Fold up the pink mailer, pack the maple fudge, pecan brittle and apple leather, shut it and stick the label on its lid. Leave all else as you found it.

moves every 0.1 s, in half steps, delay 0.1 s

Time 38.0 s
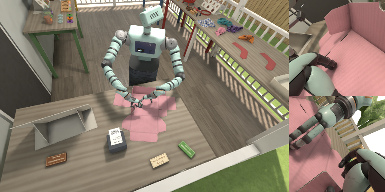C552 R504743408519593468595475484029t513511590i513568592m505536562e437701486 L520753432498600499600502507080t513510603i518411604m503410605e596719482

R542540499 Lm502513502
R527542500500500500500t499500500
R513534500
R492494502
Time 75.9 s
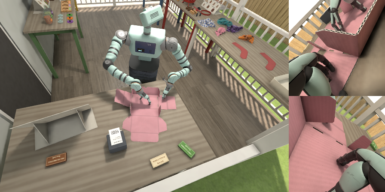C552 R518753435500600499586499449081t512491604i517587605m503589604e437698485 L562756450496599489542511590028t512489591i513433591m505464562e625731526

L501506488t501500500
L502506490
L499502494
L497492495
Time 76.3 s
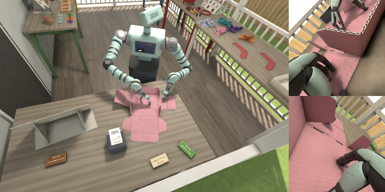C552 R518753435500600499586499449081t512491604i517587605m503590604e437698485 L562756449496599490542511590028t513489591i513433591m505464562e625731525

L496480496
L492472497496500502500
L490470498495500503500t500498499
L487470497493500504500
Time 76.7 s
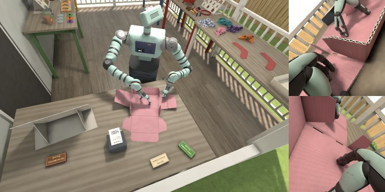C552 R518753435500600499586499449081t512491604i517587605m503589604e437698485 L561752449495599488541513590030t513491591i513433591m505464562e625731523

L485472496493500504500t501497498
L480472497493500504500
L479474497493500504500t500496498
L477478498493500504500e483512493
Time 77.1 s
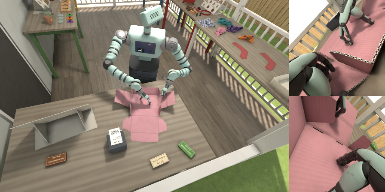C552 R518753435500600499586499448081t512491604i517587605m503589604e437698485 L557745449492598482541519589029t513490591i513433591m505464562e624731521

L478480496493500504500e481512494
L485488496
L494496496
L504504496502500499500
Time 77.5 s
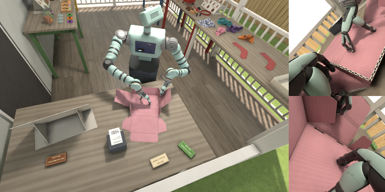C552 R518753434500600499586499448081t512491604i517587605m502590604e437698485 L554743449491597479541523588028t513489590i513433591m505464562e622733521

L512510496504500498500
L514514497505500497500
L514516497505500497500
L513516495505500497500
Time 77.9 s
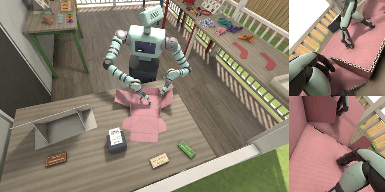C552 R518753434500600499586499448081t512491604i517587605m502590604e437698485 L557745449492598482541519589027t513488590i513433591m505464562e623732522

L513512498t500499499
L510498515502504499500
L506478530500510500500t499500499
L499450530498520501500t500502500
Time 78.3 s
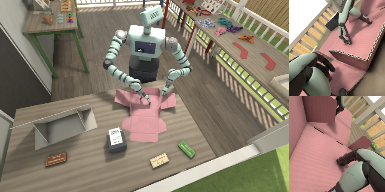C552 R517753434501600499586499448081t512491604i517587605m502590604e437698485 L560746451493598484543517588026t513487590i513433591m505464562e625730523

L490428521497528504500t500502501
L482426509497530504500
L476436501498528501500
L484462499498518501500
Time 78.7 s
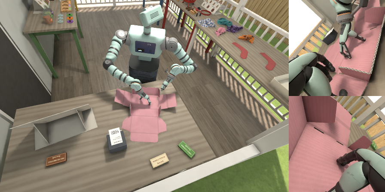C552 R518753434500600499586499448081t512491604i517587605m502590604e437698485 L556730455488598484562520576027t513488591i513433591m505464562e633718517

L495488498
L500498500501502502500e496506500
hold
hold
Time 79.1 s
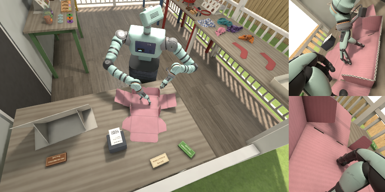C552 R518753434500600499586499448081t512491604i517587605m502590604e437698485 L555728455487598484564521574028t513489591i513433591m505464562e633718516

hold
Lt500502503i500497505m500500504
Lt501507510i501490511m499497518
Lt502515513i502483513m498480536
Lt499519509i503485508m498454538
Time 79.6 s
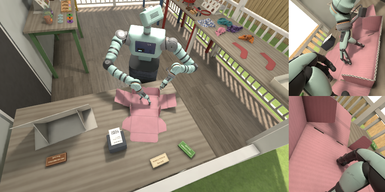C552 R518753434500600499586499448081t512491604i517587605m502590604e437698485 L555728455487598484564521574041t514495600i513422602m504461580e633718516

Lt499515504i505489502m499455526
Lm500467508
Lm500482500
Lt500501500
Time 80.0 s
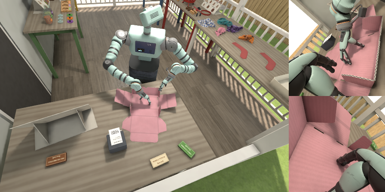C552 R518753434500600499586499448081t512491604i517587605m502590604e437698485 L555728455487598484564521574080t513510604i518411604m503416605e633718516

Lm500495500
L498500496500502500500t500494501i500503501m500504500
L498498479498512496500t500488501i500508501m500510500
L498494461496524493500t500488501i500511501m500512500
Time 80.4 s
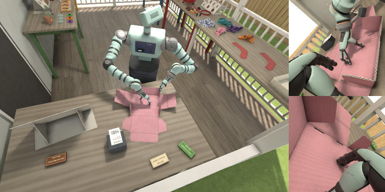C552 R518753434500600499586499448081t512491604i517587605m502590604e437698485 L555728454487598484566520573080t513507604i518412605m503413605e633718516

L496492453494528492500t500488500i500512500m500512500
L496492453495530494500t499489500i500511500m500512500
L496492453495530494500t499488500i500511500m500512500
L496494453494528492500t500487500i500512500m500512500
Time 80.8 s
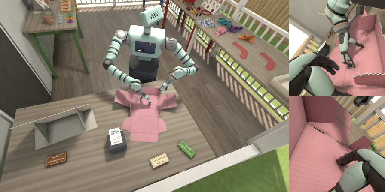C552 R518753434500600499586499448081t512491604i517587605m502590604e437698485 L554727443489598483581519555052t513493605i518427605m503428605e631715507

L495494451492528493500t500488500i500511500m500512500
L497494450492528493500t501500500i500503500m500501500e470498459
L495498446490526489500t501493498i499505499m500503499
L492502444487526488500t500499500i500503500m500503500
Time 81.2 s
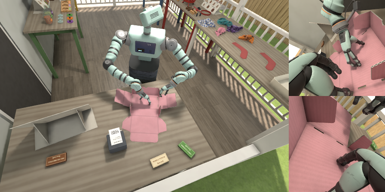C552 R518753434500600499586499448081t512491604i517587605m502590604e437698485 L553726432491598480592516535033t513483605i518437606m503438605e626713498

L490504440486524489500t500496500i500505500
L490508436485522488500t500496500i500503500m500502500
L489512434482522487500t501483496i499511497m500505498
L489514434482520487500t500498500i500502500m500502500
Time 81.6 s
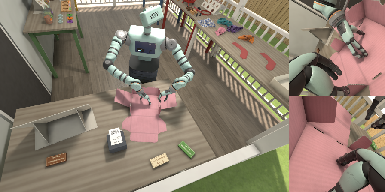C552 R518753434500600499586499448081t512491604i517587605m502590604e437698485 L551728417495596471598510515024t513478604i518442605m503442605e617711488

L488520437483518488500t499503501i500499501m500500501
L488530445483516488500m500498501
L490544467489510492500m500499500
L494554488t500502500i500499500
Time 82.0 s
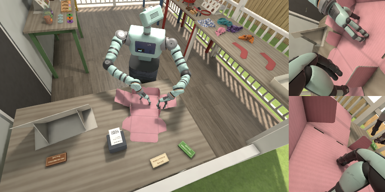C552 R517753434501600499586499448081t512491604i517587605m502590604e437698485 L549735404498592461600502500023t512478605i518443606m503442605e605712481

L496558497497500499500
L497552499
L498532501
hold
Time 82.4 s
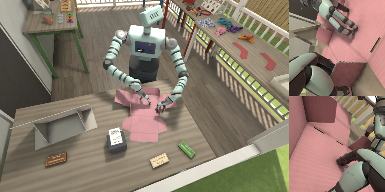C552 R518753434500600499586499448081t512491604i517587605m502590604e437698485 L548745403499592460600501500024t512479604i518442606m503442605e603716482

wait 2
L500500500
Lt500497500i500504500m500503500
Lt500495500i500506500m500505500
Lt500495500i500506500
Lt500495500i500506500m500505500
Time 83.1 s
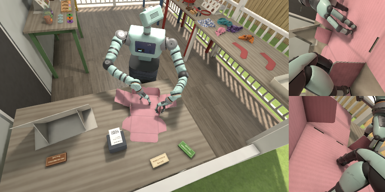C552 R517753434500600499586499448081t512491604i517587605m502590604e437698485 L548746403499591459600501500017t513476604i518446606m503446605e603716483

Lt500496500i500506500m500505500
Lt500496500i500506500m500505500
Lt500496500i500507500m500505500
Lt500495500i500506499m500505500
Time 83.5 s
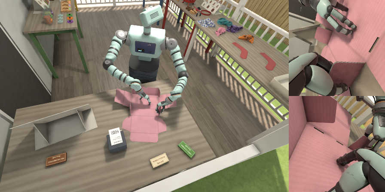C552 R517753434500600499586499448081t512491604i517587605m502590604e437698485 L548746403499591459600501500006t513471605i518453606m503451605e603716483

Lt500495500i500505499m500505500
Lt500499500i500503499m500503500
Lt500496498i500505498m500500499
Lt501492496i499508497m500501498
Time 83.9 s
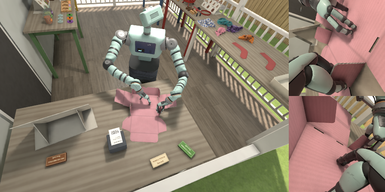C552 R517753434500600499586499448081t512491604i517587605m502590604e437698485 L548745403499591459600501500001t513469605i518456606m503456606e603716483

Lt501488496i499509497
Lt501489496i499508497
L498498501
hold
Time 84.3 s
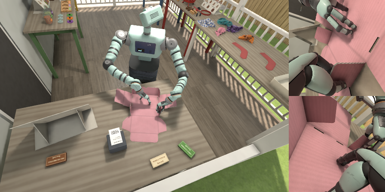C552 R517753434500600499586499448081t512491604i517587605m502590604e437698485 L548745403499591459600501500000t513468604i518457606m503456604e602716483

L497500499
hold
L498498501
hold
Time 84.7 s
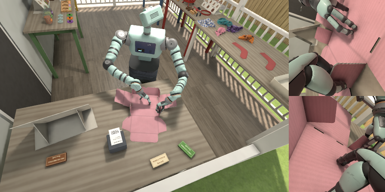C552 R517753434500600499586499448081t512491604i517587605m502590604e437698485 L547745403499591459600501500000t513469604i518458605m503456604e602716482

hold
L498500501
hold
hold
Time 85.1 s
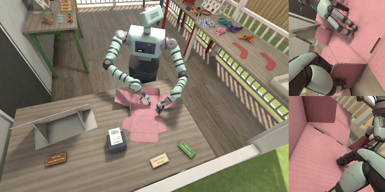C552 R517753434500600499586499448081t512491604i517587605m502590604e437698485 L547745404499591459600501500000t513469604i518458605m503456604e602717482

L501492506503500501500
L500484513504500500500
L501480520504500500500
L503480523506500499500
